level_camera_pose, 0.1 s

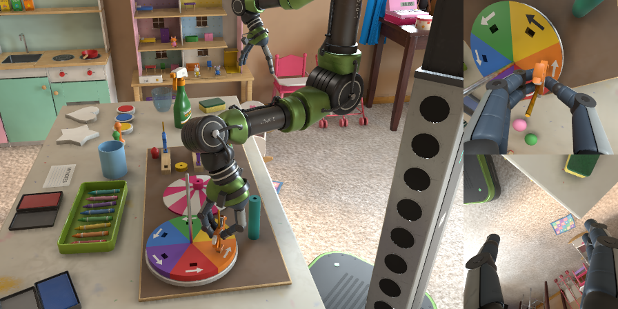R 97 531 1641, -1 100 1, -76 -2 65, 126, tips 0 -75 146, 12 74 147, -12 74 147. L -30 610 728, -18 98 7, 91 19 -37, 6, tips 0 12 144, 12 -11 146, -12 -11 146. Base. Camera 707, 0 50 87, 100 0 0
R524633660499600501424498565126t500500500i500500500m500500500 L493652432482598507591519463006t500500500i500500500m500500500 B500500500

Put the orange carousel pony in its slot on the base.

L493654432482598507591519463000t500481491i500514494m500515493
